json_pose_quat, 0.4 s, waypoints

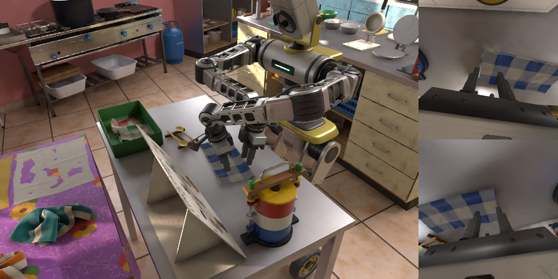R 356 110 81, 18 -6 -98, 27 96 -1, 34. L 437 93 81, -21 5 -98, -28 -96 1, 38. Base. Camera 920 800 757, -43 -71 -56, -84 53 -4
{"right": {"position": [0.356, 0.110, 0.081], "rotation": [0.093, 0.136, 0.986, -0.016], "gripper": 0.034}, "left": {"position": [0.437, 0.093, 0.081], "rotation": [0.011, -0.984, 0.139, 0.107], "gripper": 0.038}, "base": [0.000, 0.000, 0.000]}

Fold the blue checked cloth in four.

{"right": {"position": [0.363, 0.122, 0.021], "rotation": [0.092, 0.124, 0.987, -0.037]}, "left": {"position": [0.433, 0.099, 0.020], "rotation": [-0.015, -0.986, 0.129, 0.108], "gripper": 0.041}}
